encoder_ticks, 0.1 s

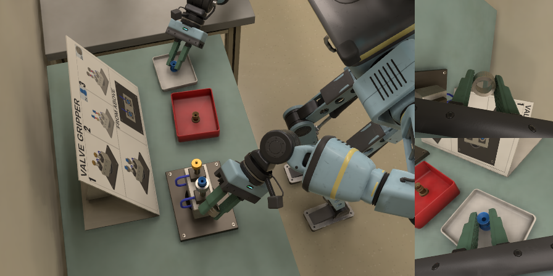R joints 54 54 -34 123 -126 50 7, 528 -192 38, 60 54 -59, 67 -74 0, 18. L joints -20 114 55 120 -127 64 149, 592 370 221, 77 18 -61, 64 -16 75, 32. Torso joints 355. Base. Camera 728 820 1284, -15 -50 -85, -95 30 -1
2665,2659,1666,3452,611,2615,2124,18,1824,3350,2671,3413,608,2776,3749,32,355,0,0,2048

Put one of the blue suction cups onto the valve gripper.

2706,2652,1675,3473,627,2668,2149,0,1824,3350,2671,3413,608,2776,3748,0,355,0,0,2048
